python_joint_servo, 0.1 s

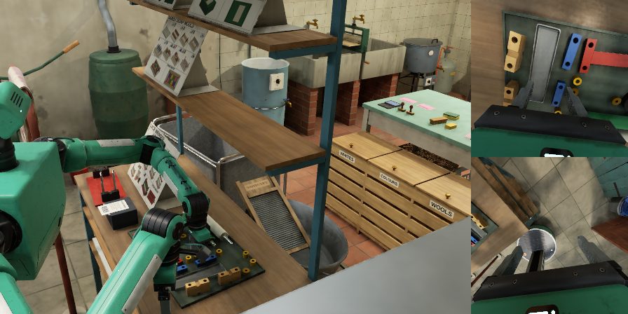R joints 71 53 -52 117 -91 115 -120, 506 -280 1185, 0 0 -100, 0 -100 0, 110. L joints 72 41 -89 103 75 -83 -88, 556 181 953, -1 0 -100, -48 88 1, 62. Torso joints 751. Base. Camera 621 -1097 1957, 5 90 -44, 100 -5 0
right.servo_j([1.232, 0.918, -0.903, 2.033, -1.586, 2.012, -2.099])
right.gripper.move(0.110)
left.servo_j([1.265, 0.718, -1.558, 1.802, 1.302, -1.445, -1.541])
left.gripper.move(0.062)
torso.move(0.751)
base.move(0.000, 0.000, 0.000)

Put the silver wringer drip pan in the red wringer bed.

right.servo_j([1.233, 0.919, -0.902, 2.035, -1.585, 2.012, -2.098])
left.servo_j([1.263, 0.662, -1.555, 1.745, 1.306, -1.440, -1.577])
